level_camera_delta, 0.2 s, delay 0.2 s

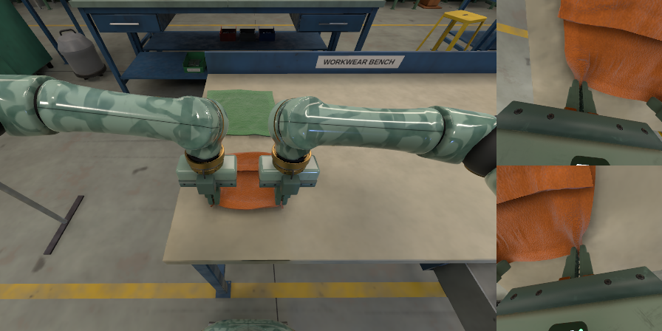R 77 412 228, -1 100 -9, 100 1 2, 4. L -80 412 229, -1 100 -9, 100 1 1, 4. Base. Head 0 52. Camera 1266, 0 78 62, 100 0 0

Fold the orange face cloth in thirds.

R501511465508500500496 L501511466508501500496
